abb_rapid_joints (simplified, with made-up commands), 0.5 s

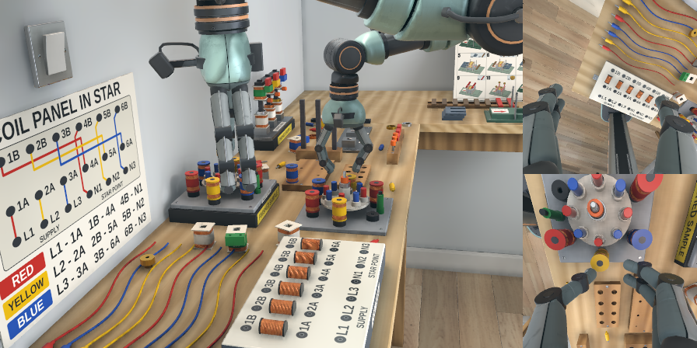R joints -18 31 100 29 -80 26, 329 -388 883, 2 0 -100, 94 -35 2, 37, tips 0 -28 145, 12 27 147, -12 27 147. L joints 39 -14 69 -11 -109 95, 598 129 1082, 0 0 -100, 0 -100 0, 126, tips 0 75 145, 12 -74 147, -12 -74 147. Torso joints 915. Base. Camera 639 792 1288, -10 -94 -32, -99 13 -5
T_ROB_R: MoveAbsJ [-17.6,30.6,100.1,29.4,-80.0,25.7], v10, fine, tool0;
T_ROB_R: g_MoveTo 37.5;
T_ROB_R: Set_thumb [0.0,-27.7,145.2];
T_ROB_R: Set_index [11.5,26.9,146.5];
T_ROB_R: Set_middle [-11.5,26.9,146.7];
T_ROB_L: MoveAbsJ [39.3,-13.6,69.2,-11.1,-108.9,95.2], v10, fine, tool0;
T_ROB_L: g_MoveTo 126.1;
T_ROB_L: Set_thumb [0.0,75.1,145.4];
T_ROB_L: Set_index [11.5,-74.1,146.5];
T_ROB_L: Set_middle [-11.5,-74.1,146.5];
Set_torso [915.1];
Set_base [0.0,0.0,0.0];

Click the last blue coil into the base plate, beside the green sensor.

T_ROB_R: MoveAbsJ [-6.1,34.8,85.2,35.5,-79.3,-1.6], v200, fine, tool0;
T_ROB_R: Set_thumb [0.0,-27.7,144.8];
T_ROB_R: Set_index [11.5,27.6,146.3];
T_ROB_R: Set_middle [-11.5,26.8,146.8];
T_ROB_L: MoveAbsJ [39.2,-13.6,69.3,-11.1,-109.0,95.1], v10, fine, tool0;
Set_base [-0.1,-0.1,0.0];
